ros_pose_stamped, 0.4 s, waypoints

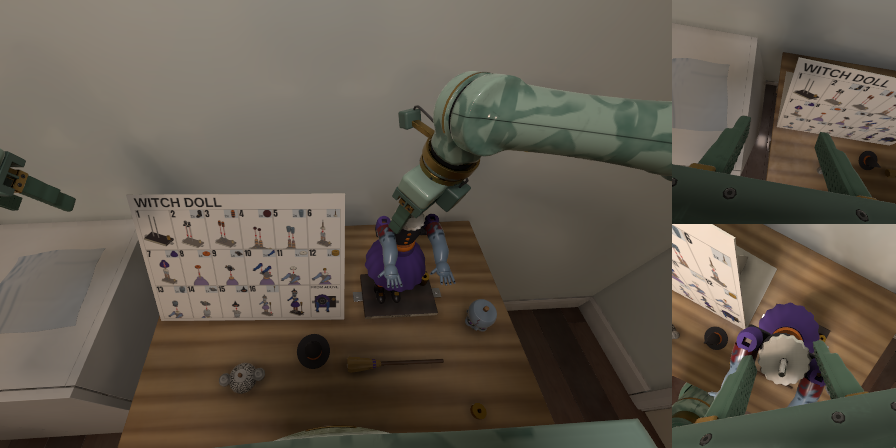R 434 -146 299, 15 13 -98, 63 -78 0, 60. L 425 395 374, 34 -4 -94, -9 -100 1, 68. Base. Head -3 52. Camera 124 -4 679, 61 -4 -79, -6 -100 0
right_pose: {position: {x: 0.4339, y: -0.1460, z: 0.2985}, orientation: {x: -0.938, y: -0.333, z: -0.094, w: 0.035}}
right_gripper: {position: 0.0604}
left_pose: {position: {x: 0.4246, y: 0.3954, z: 0.3741}, orientation: {x: 0.984, y: -0.043, z: 0.175, w: 0.014}}
left_gripper: {position: 0.0684}
base: {forward: 0.0000, left: 0.0000, turn_left: 0.000}
head: {pan: -0.057, tilt: 0.908}

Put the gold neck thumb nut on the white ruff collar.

right_pose: {position: {x: 0.4337, y: -0.1458, z: 0.3118}, orientation: {x: -0.938, y: -0.333, z: -0.094, w: 0.036}}
left_pose: {position: {x: 0.4244, y: 0.3953, z: 0.3742}, orientation: {x: 0.984, y: -0.043, z: 0.175, w: 0.014}}
base: {forward: -0.0001, left: -0.0002, turn_left: 0.000}
